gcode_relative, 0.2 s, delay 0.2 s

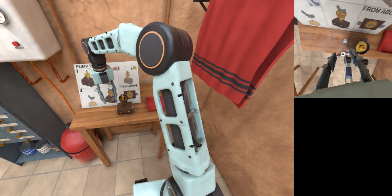R 493 278 152, -1 0 -100, 39 -92 0, 52. Base. Camera 4 124 557, 75 -10 -66, -13 -99 0

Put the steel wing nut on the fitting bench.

G91 G1 X-7.9 Y17.2 Z-36.0 A0.0 B0.0 C0.0 S44.0
